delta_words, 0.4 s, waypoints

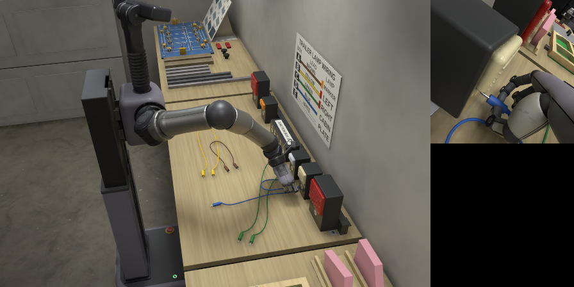R 253 994 1069, 32 94 7, 19 1 -98, 1, tips 17 29 90, 18 48 92, 5 38 52, -8 37 47. Base. Camera 1845, -2 59 81, 100 4 0

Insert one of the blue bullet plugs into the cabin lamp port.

R right 7 up 1 away 1 tipaway 0 close 1t501512494i500487492m500499500r500500499 B500500500
